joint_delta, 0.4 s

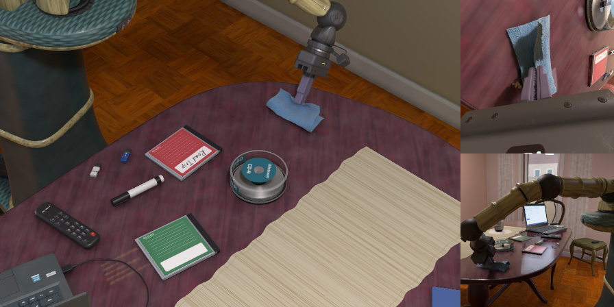R joints -36 86 -20 43 -12 76 45, 625 185 35, -5 -63 -77, -14 -76 63, 2. Torso joints 718. Camera 1182 -1213 1328, -34 62 -71, 88 48 0

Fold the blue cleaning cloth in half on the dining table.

R502535499444500530503499
